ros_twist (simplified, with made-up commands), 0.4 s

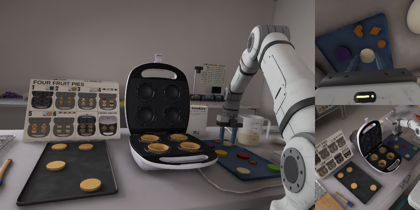R 634 -313 39, 1 0 -100, -28 -96 0, 45. Base. Camera -102 352 327, 92 -37 -15, -36 -93 7

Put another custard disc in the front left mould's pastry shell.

twist: {linear: {x: -0.042, y: 0.174, z: 0.138}, angular: {x: 0.00, y: 0.00, z: 0.00}}
gripper: {position: 0.041}
cmd_vel: {linear: {x: 0.000, y: 0.000}, angular: {z: 0.000}}
